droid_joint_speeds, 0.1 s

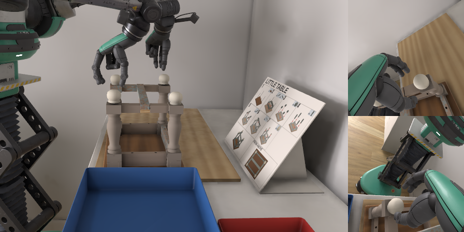R joints 105 21 -108 64 133 -108 -129, 466 -112 290, 0 -1 -100, -99 13 0, 53, tips 15 13 124, 24 81 125, 6 81 125, -10 40 66, -22 39 59. L joints 115 20 -122 70 107 -111 160, 516 210 298, 0 -2 -100, 51 -86 1, 53, tips 15 -13 124, 24 -81 125, 6 -81 125, -10 -40 66, -21 -39 60. Torso joints 324. Base. Camera 855 -971 459, -22 94 -27, 97 24 4

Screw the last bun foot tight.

[0.00, -0.03, 0.01, -0.02, 0.00, 0.00, 0.02, 0.45, 0.000, 0.000, 0.000, 0.000, 0.000, 0.000, 0.000, 0.000, 0.000, 0.000, 0.000, 0.000, 0.000, 0.000, 0.000, -0.11, 0.00, -0.02, -0.23, 0.02, -0.03, 0.08, 0.45, 0.000, 0.000, 0.000, 0.000, 0.000, 0.000, 0.000, 0.000, 0.000, 0.000, 0.000, 0.000, 0.000, 0.000, 0.000, 0.000, 0.000, 0.000, 0.00]
